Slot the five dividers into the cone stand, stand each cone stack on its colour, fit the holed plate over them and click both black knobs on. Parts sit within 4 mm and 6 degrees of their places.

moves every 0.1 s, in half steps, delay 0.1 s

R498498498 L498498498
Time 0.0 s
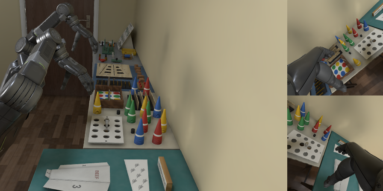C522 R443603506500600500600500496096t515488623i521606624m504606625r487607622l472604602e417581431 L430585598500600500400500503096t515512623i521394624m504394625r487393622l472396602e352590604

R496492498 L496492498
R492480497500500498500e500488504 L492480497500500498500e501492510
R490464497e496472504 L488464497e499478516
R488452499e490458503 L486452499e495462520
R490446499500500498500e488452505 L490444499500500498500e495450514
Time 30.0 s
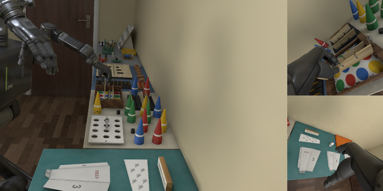C522 R429561439500600500595500468096t515488623i521606624m504606625r487607622l472604602e361562404 L455643639506600508401507486000t515460624i523446625m507446625r490457556l478458551e360578669

L494500498
L492500497
L492500497
L498500500
L504500500
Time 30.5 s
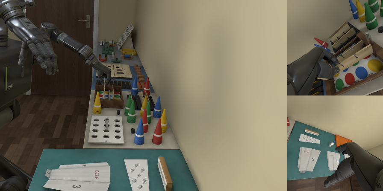C522 R429561439500600500595500468096t515488623i521606624m504606625r487607622l472604602e361562404 L454644639506599508401507486000t515460624i523446625m507446625r490457556l478458551e360578669

L510500501
L510502501
L506502498
L500504496500502500500
L496506496
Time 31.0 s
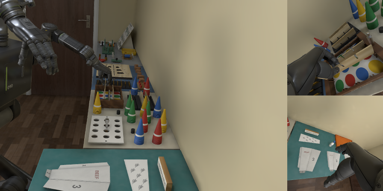C522 R429561439500600500595500468096t515488623i521606624m504606625r487607622l472604602e361562404 L455645640506599508401507486000t515460624i523446625m507446625r490457556l478458551e361578669

L498508496
L500506498498500500500
L500506498
hold
L498500500498498500500
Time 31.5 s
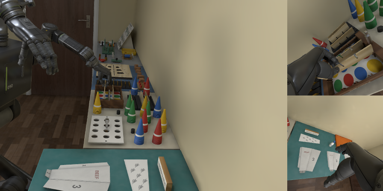C522 R429561439500600500595500468096t515488623i521606624m504606625r487607622l472604602e361562404 L455647639506600507401507487000t515460624i523446625m507446625r490457556l478458551e361578669

L496498500498496500500
L496500500
hold
L500500500
L502500502498500500500
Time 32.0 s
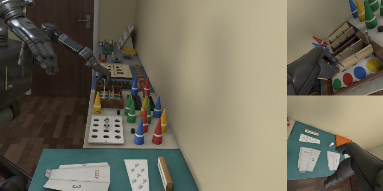C522 R429561439500600500595500468096t515488623i521606624m504606625r487607622l472604602e361562404 L454647639506600506401507485000t515460624i523446625m507446625r490457556l478458551e361578669

L502500502498502500500
L502498502498502500500
hold
L500498498
hold
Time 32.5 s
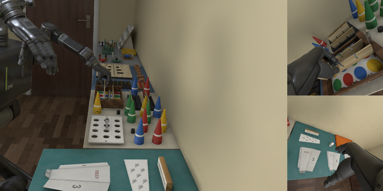C522 R429561439500600500595500468096t515488623i521606624m504606625r487607622l472604602e361562404 L455647640506600505401507486000t515460624i523446625m507446625r490457556l478458551e360578669

hold
hold
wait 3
L500514498
L500528500498500500500
L500536502496500500500
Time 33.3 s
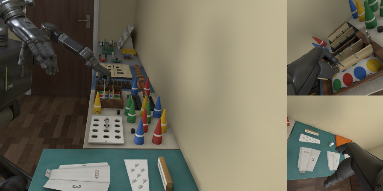C522 R429561439500600500595500468096t515488623i521606624m504606625r487607622l472604602e361562404 L454649639506600505401507486000t515460624i523446625m507446625r490457556l478458551e361578669

L500532500t502484494i498508497m499508496
L500520500t501495498i499503499m500503499
Lt500501500i500499500m500499500
Lt500501500i500499500m500499500
Lt500501500i500498500m500498500
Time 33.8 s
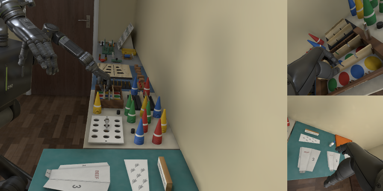C522 R429561439500600500595500468096t515488623i521606624m504606625r487607622l472604602e361562404 L454654639506600503401507486002t515462624i523445625m507445626r490457556l478458551e362579669

Lt500502500i500498500m500498500
Lt500505500i500495500m500495500r500501501l500501501
Lr500501502
Li500497500r500502506l500501504
Lr500501504
L500496498r500503504l501501506
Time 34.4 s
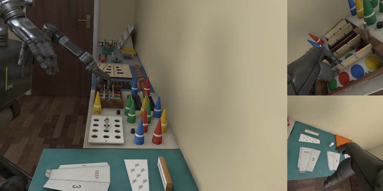C522 R429561439500600500595500468096t515488623i521606624m504606625r487607622l472604602e361562404 L454654640506600503401507486012t515467624i523440625m507439626r490459559l478460553e362579669

L500478498r500501505
L506458498l500500503e490500499
L525446494r500499503l500500502
L549452487498500500500
L578474480r500500501
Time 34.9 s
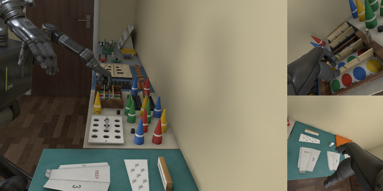C522 R428561439500600500595500468096t515488623i521606624m504606625r487607622l472604602e361562404 L457647639507600503401507486012t515467624i523440625m507439626r490460565l478460559e364581670

L598498475
L608510474
L608512474498500500500
L606512474
L598510475
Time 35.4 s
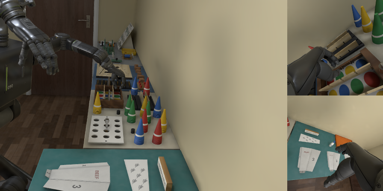C522 R429561439500600500595500468096t515488623i521606624m504606625r487607622l472604602e361562404 L482647633506600501401506486012t515467624i523440625m507439626r490460566l478461559e388595667

L580508480
L557506486
L531502492
L510498497500500500500
hold
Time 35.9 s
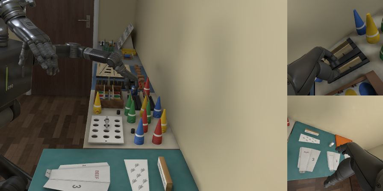C522 R429561439500600500595500468096t515488623i521606624m504606625r487607622l472604602e361562404 L497649629506600501401506486012t515467624i523440625m507439626r490460566l478461559e400602662

hold
hold
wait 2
L498498502
hold
hold
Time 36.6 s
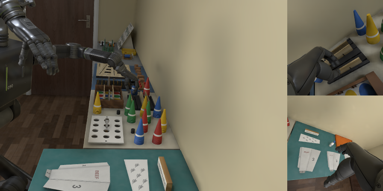C522 R429561439500600500595500468096t515488623i521606624m504606625r487607622l472604602e361562404 L497649630506600501401506486012t515467624i523440625m507439626r490460566l478461559e400602662

hold
L498514500
L498528500
L498536498
L500530498
L500518498
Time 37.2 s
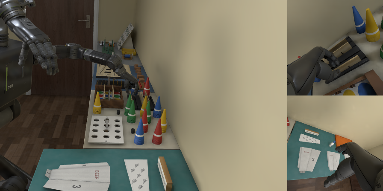C522 R429561439500600500595500468096t515488623i521606624m504606625r487607622l472604602e361562404 L497654630505600501401505486012t515467624i523440625m507439626r490460566l478461559e400604662

hold
L498500500
Lt500497500i500502500m500504500
Lt500495500i500504500m500506500
hold
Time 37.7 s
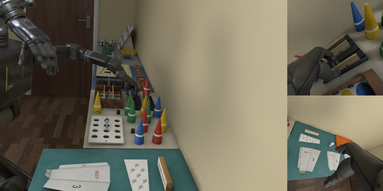C522 R429561439500600500595500468096t515488623i521606624m504606625r487607622l472604602e361562404 L497656630506600501401506486010t515466624i523440625m507441626r490460566l478461559e400604662

Lt500495500i500504500m500506499
Lt500495500i500504500m500505499
Lt500500499i500504500m500501500
Lt500500499i500505500
Lt501492498i500502499m499504498
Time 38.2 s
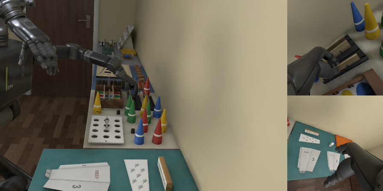C522 R429561439500600500595500468096t515488623i521606624m504606625r487607622l472604602e361562404 L497656630506600501401506486002t515463625i524446626m507446626r490460566l478461559e400604662

Lt502483495i499504498m499508496r500500498l501500498
Lt503476491i498507496m499510495r500500497
Lt502477490i497510495m499511494l501499497
Lt502478491r500500497
Li498510496m499512494r500500497l500500498
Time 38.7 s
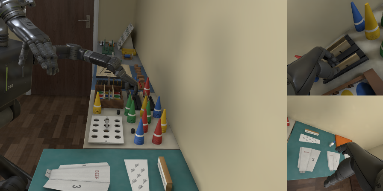C522 R429561439500600500595500468096t515488623i521606624m504606625r487607622l472604602e361562404 L497656630505600501401506486000t515459624i523446625m507446626r490460563l479460557e400604662

Lr500500497l500500498
Lr500500497l500500498
hold
Lr500499497l500499498
hold
hold
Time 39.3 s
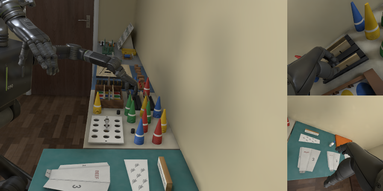C522 R429561439500600500595500468096t515488623i521606624m504606625r487607622l472604602e361562404 L497656630505600501401506486000t515460624i524446625m508446626r490460559l479460554e400604662

L498472500r499499499l500499498
L496448502
L490434505
L481438509500502500500r500499499
L479452511500514500500
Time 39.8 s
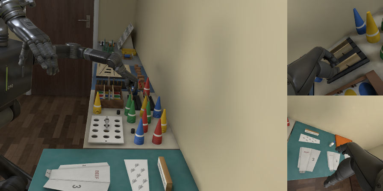C522 R429561439500600500595500468096t515488623i521606624m504606625r487607622l472604602e361562404 L496647630506600501401506486000t515460624i524446625m508446626r490458557l478458551e398601663

L481466511500526498500
L481480511500536500500
L479484513500540500500
L477484512500542500500
L477484514500542500500
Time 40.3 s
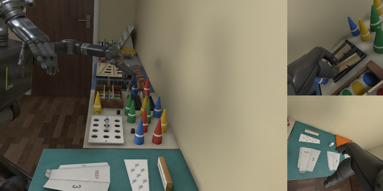C522 R429561439500600500595500468096t515488623i521606624m504606625r487607622l472604602e361562404 L491641633506600500400506508000t515460624i524446625m508446626r490458556l478458551e392597666

L475488516500542500500
L473492516500542500500
L471492518500542500500
L471492518500542500500
L471492518500542500500
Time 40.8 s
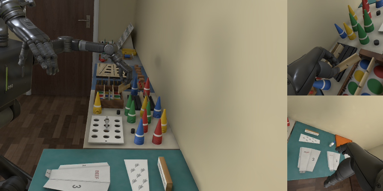C522 R429561439500600500595500468096t515488623i521606624m504606625r487607622l472604602e361562404 L484639637505600498411506545000t515460624i524446625m508446626r490458556l478458551e386593668

L471492516500542500500
L471492516500542500500t503479491i498509496m497513493r500499500
L471492516500542500500
L471494516500542500500
L469494516500544500500
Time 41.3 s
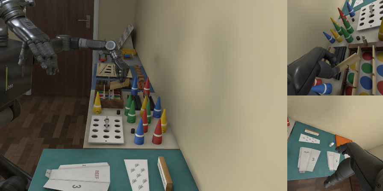C522 R429561439500600500595500468096t515488623i521606624m504606625r487607622l472604602e361562404 L477637642504600496433506574000t516460624i524446625m509447625r490457556l478458551e385593668

L469492516500544500500
L471492518500542500500
L473492518502542500500
L473494516502542502500
L473496514502542502500
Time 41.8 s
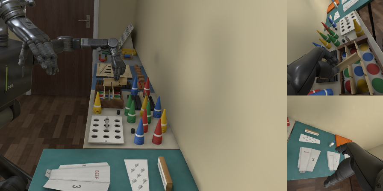C522 R429561439500600500595500468096t515488623i521606624m504606625r487607622l472604602e361562404 L470636646503600494464506593000t516460624i525446625m509447625r490457556l478458551e388595667

L475500512500538500500
L481510509500526500500
L487518507500514500500
L492516503
hold
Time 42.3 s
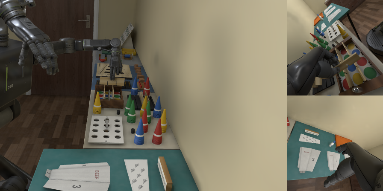C522 R429561439500600500595500468096t515488623i521606624m504606625r487607622l472604602e361562404 L466638649501600494486506599000t516460624i525446625m509447625r490457556l478458551e390596667

L498498498
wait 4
L500496496
hold
hold
hold
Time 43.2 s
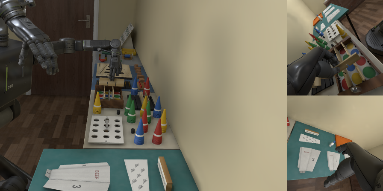C522 R429561439500600500595500468096t515488623i521606624m504606625r487607622l472604602e361562404 L465638649501600494486506599000t516460624i525446625m509447625r490457556l478458551e390596667

L484500501502502498500
L470504502504506496500
L472508502
L484510501502502498500i497508497m496514493
L494516500
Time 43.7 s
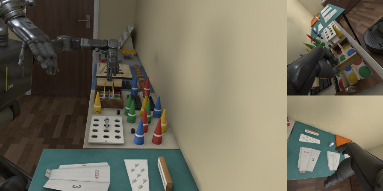C522 R429561439500600500595500468096t515488623i521606624m504606625r487607622l472604602e361562404 L461640649503600496489504599000t516460624i524446625m509447625r490457556l478458551e385593668

L498522500
L500528498
L500530498
L500520498
hold
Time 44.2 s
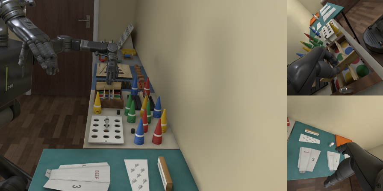C522 R429561439500600500595500468096t515488623i521606624m504606625r487607622l472604602e361562404 L461647649503600496489504599000t517460624i523445625m509448625r490457556l478458551e385594668

hold
hold
L498500498503514492500
L496500498503526488500
L496500496503520488500
L498498496501506492500t500479491i498510496m496512492
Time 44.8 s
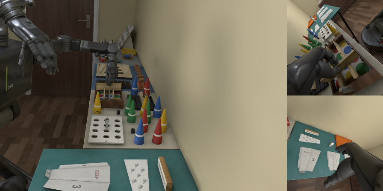C522 R429561439500600500595500468096t515488623i521606624m504606625r487607622l472604602e361562404 L461647649507600497500503600000t517460624i523445625m509448625r490457556l478458551e385594668

L498498498500500496500
L500500502500502498500
L500500502m502507496
L500502502500502500500
L500500500
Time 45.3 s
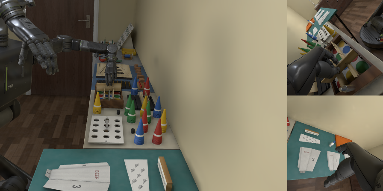C522 R429561439500600500595500468096t515488623i521606624m504606625r487607622l472604602e361562404 L461648649510599497502503600000t517460624i523445625m503449624r490457556l478458551e385593668

L500500498t499479492m501509496
L500500494500498500500
L500502494
hold
L496500502t498479491m498511494
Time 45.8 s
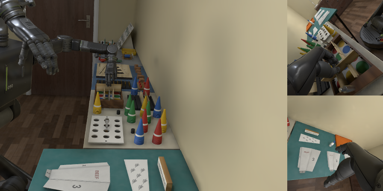C522 R429561439500600500595500468096t515488623i521606624m504606625r487607622l472604602e361562404 L461648649510599497501503600000t517460625i523445625m507448625r490457556l478458551e385594668

L496500504
L496500504
L498502500t498479491m500509495
L498502496
L498502494502502500500
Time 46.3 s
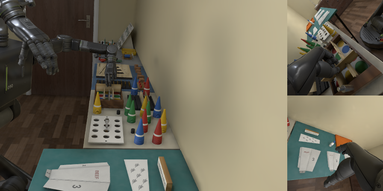C522 R429561439500600500595500468096t515488623i521606624m504606625r487607622l472604602e361562404 L460649649510599497501503600000t516460625i523445625m505448625r490457556l478458551e384593668

L499504492
L498504496
L498506502500500500500
L498506504500498500500
L498508506t497480491
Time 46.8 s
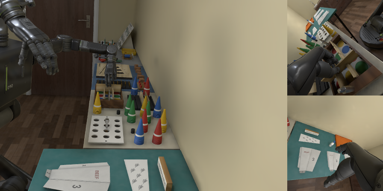C522 R429561439500600500595500468096t515488623i521606624m504606625r487607622l472604602e361562404 L460649649510599497502503600000t516460625i523445625m505448625r490457556l478458551e384593668

L498508500
L498510498500502502500
L502514496500502504500
L506516498499502508500
L506516498
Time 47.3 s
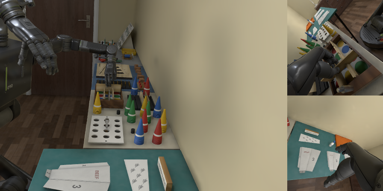C522 R428561439500600500595500468096t515488623i521606624m504606625r487607622l472604602e361562404 L460649649509600497501503600000t515460624i523445625m505448625r490457556l478458551e385594668

hold
hold
hold
L504496502
L504478502
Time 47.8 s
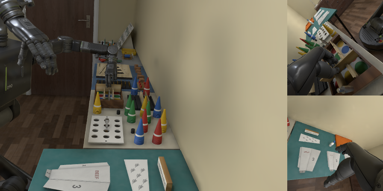C522 R428561439500600500595500468096t515488623i521606624m504606625r487607622l472604602e361562404 L460649649507600497501503600000t514460624i523445625m505447625r490457556l478458551e386595668

L502460500
L500450498
L500452498
L504462498
L516476499
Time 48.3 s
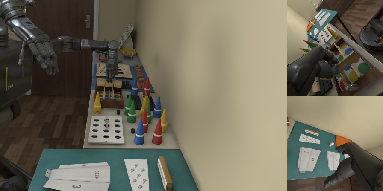C522 R429561439500600500595500468096t515488623i521606624m504606625r487607622l472604602e361562404 L461640649507600497501503600000t514460624i523445625m505447625r490457556l478458551e387594668

L526486502
L520492499
L508496501
hold
hold
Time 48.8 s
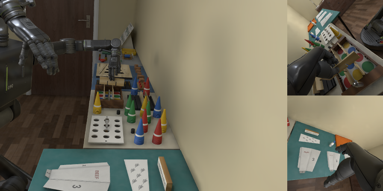C522 R429561439500600500595500468096t515488623i521606624m504606625r487607622l472604602e361562404 L465638650507600496501503600000t514460624i523445625m505447625r490457556l478458551e391597666

hold
L484504497496492498500
L470508496492486495500
L470510498494486496500
L482510497496492496500t499480492i498511495
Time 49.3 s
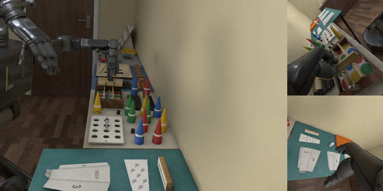C522 R429561439500600500595500468096t515488623i521606624m504606625r487607622l472604602e361562404 L461640650509599494495507600000t514460624i523446625m505447625r490457556l478458551e383592669

L494518498
L498524498
L500530498
L500530498
L500520498
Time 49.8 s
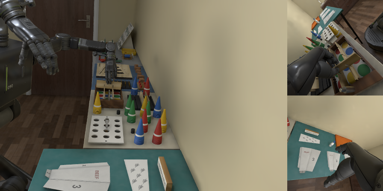C522 R429561439500600500595500468096t515488623i521606624m504606625r487607622l472604602e361562404 L460646649510599493493507600000t513460624i523447625m505447625r490457556l478458551e382591669

hold
hold
hold
L498498498502492498500
L496498498502484496500
L496500498502486494500
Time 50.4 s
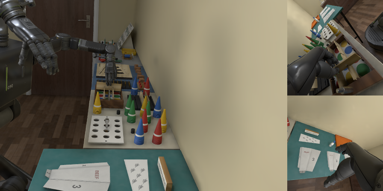C522 R429561439500600500595500468096t515488623i521606624m504606625r487607622l472604602e361562404 L460648649511599494490507599000t513460624i523447625m505447625r490457556l478458551e382591669

L496502500502494494500t501479492
L498504502502500494500
L498500502500502494500
L500500498
L500500496500498498500
